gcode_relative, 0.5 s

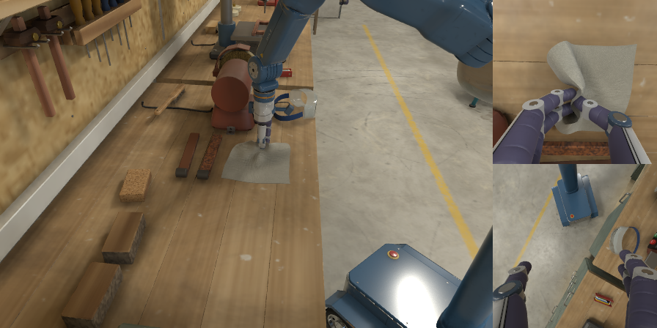R 621 -93 1229, -25 0 -97, 23 97 -6, 126, tips 0 -75 146, 12 74 147, -12 74 147. L 493 439 907, -1 0 -100, -69 73 1, 0, tips 0 7 143, 12 -6 146, -12 -7 145. Camera -186 1029 1491, 64 -49 -59, -61 -79 0

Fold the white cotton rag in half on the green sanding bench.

T2 G91 G1 X-24.5 Y26.0 Z-7.9 A0.0 B-0.1 C0.6 S0.3
T2 M100 (index) 0.0 1.4 -0.6
